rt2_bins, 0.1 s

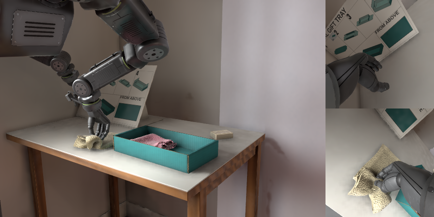R 376 96 768, -34 0 -94, 94 0 -34, 0, tips 16 39 102, 19 51 106, 8 50 106, -10 43 102, -23 44 92. L 526 318 853, -9 0 -100, -100 -4 9, 43, tips 12 -12 105, 18 -67 105, 3 -68 105, -11 -68 102, -24 -69 92. Base. Camera -332 -656 1082, 82 53 -20, 54 -84 -1

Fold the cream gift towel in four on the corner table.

0 126 128 128 128 128 128 255 128 128 128 128 128 128 128 128 128 128 128 128 128 128 128 128 128 128 128 128 128 118 128 128 128 128 128 128 128 128 128 128 128 128 128 128 128 128 128 128
